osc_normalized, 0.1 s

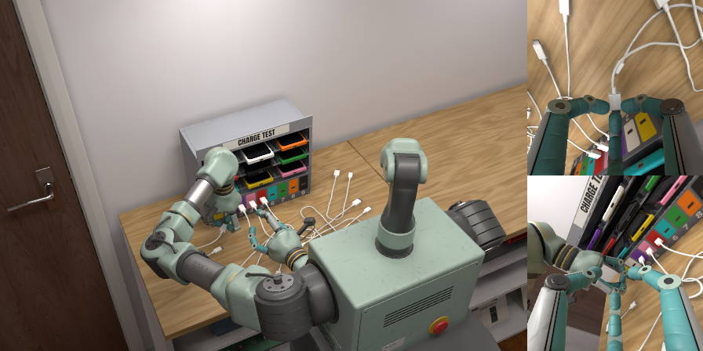R 463 78 140, 99 14 -4, -3 -7 -100, 44, tips 0 -30 147, 26 15 146, -26 15 146. L 562 146 69, 7 0 -100, 35 94 2, 11, tips 0 18 134, 14 -9 133, -6 -3 129. Base. Camera -544 495 1253, 69 -30 -66, -42 -91 -3

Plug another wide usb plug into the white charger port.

[0.001, 0.016, -0.026, 0.000, 0.000, 0.000, 0.38, 0.000, 0.000, 0.000, 0.000, 0.000, 0.000, 0.000, 0.000, 0.000, -0.031, -0.030, 0.026, 0.001, 0.008, 0.248, 1.00, 0.000, 0.000, 0.000, 0.000, 0.000, 0.000, 0.007, 0.004, -0.004, 0.000, 0.000, 0.000]
